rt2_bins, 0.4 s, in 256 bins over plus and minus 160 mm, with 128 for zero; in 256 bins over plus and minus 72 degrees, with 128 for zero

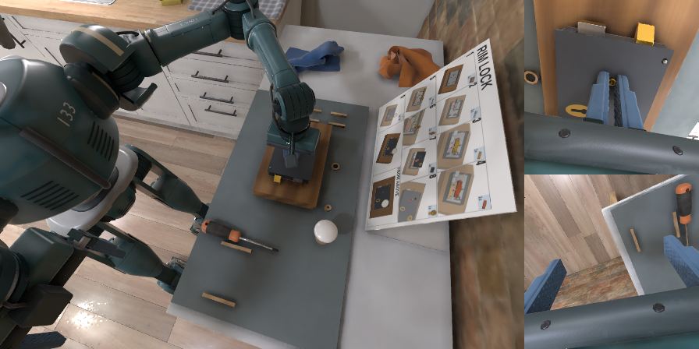R 329 -145 296, 0 1 -100, 0 100 1, 110. L 455 280 90, 0 1 -100, -99 -12 0, 8. Base. Camera 577 -42 656, -27 39 -88, 89 44 -7

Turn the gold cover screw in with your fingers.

0 128 128 128 128 128 128 0 128 128 128 128 128 37 241 128 128 128
